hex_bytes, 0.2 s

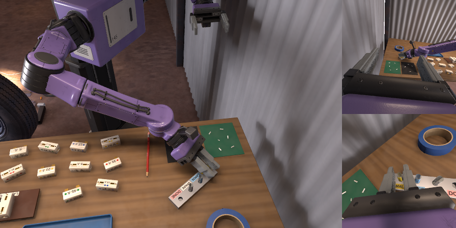R 116 668 419, 72 53 -45, -53 0 -85, 22. L 132 434 820, 8 7 -99, -100 4 -8, 94. Camera 707, 0 72 70, 100 1 0

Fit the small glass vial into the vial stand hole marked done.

800800800800800800E63800800800800800800000
